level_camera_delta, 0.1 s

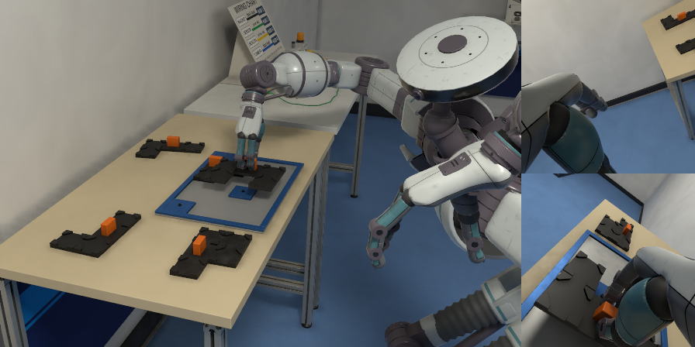R -17 684 1542, -1 100 0, -31 0 -95, 12, tips 22 43 153, 29 76 154, 6 75 155. L 248 455 717, 0 100 0, 100 0 0, 119, tips 21 14 152, 30 -130 154, 6 -130 154. Base. Camera 761, 1 42 91, 100 -2 0

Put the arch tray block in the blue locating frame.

R506517501499499499488t500516495i500488496m500492497 L500500500500500500500 B500500500
